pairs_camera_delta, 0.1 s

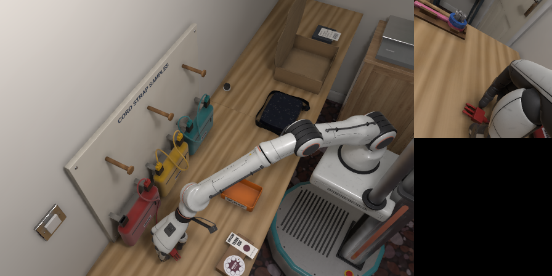R -129 434 1352, 0 59 81, -76 53 -39, 20, tips 21 37 176, 21 96 178, 9 61 105, -14 57 93, -30 55 85. Camera 1368, 0 -59 -81

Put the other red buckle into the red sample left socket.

position x=+1 y=+2 z=+2 rotation rx=+0.2 ry=+0.1 rz=-0.2 grip=-5 thumb thumb_x=+0 thumb_y=+4 thumb_z=+0 index index_x=+0 index_y=-4 index_z=+0 middle middle_x=+0 middle_y=+0 middle_z=+0 ring ring_x=+0 ring_y=+0 ring_z=+0 little little_x=+0 little_y=+0 little_z=+0
